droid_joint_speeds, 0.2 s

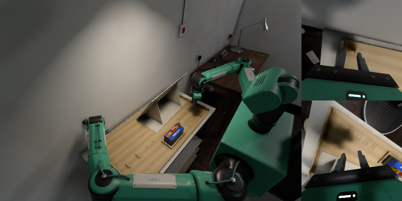R joints 102 66 -98 133 -85 88 29, 419 -275 126, 1 1 -100, -61 80 0, 37. L joints 95 42 -104 75 90 -71 34, 741 322 59, 19 1 -98, -1 -100 -1, 33. Torso joints 528. Camera 137 567 882, 47 -59 -65, -79 -62 -1

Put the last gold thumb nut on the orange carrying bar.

[0.00, 0.00, 0.00, 0.00, 0.00, 0.00, 0.00, 0.66, -0.14, -0.06, 0.01, -0.10, -0.06, 0.11, -0.02, 0.70, 0.000]
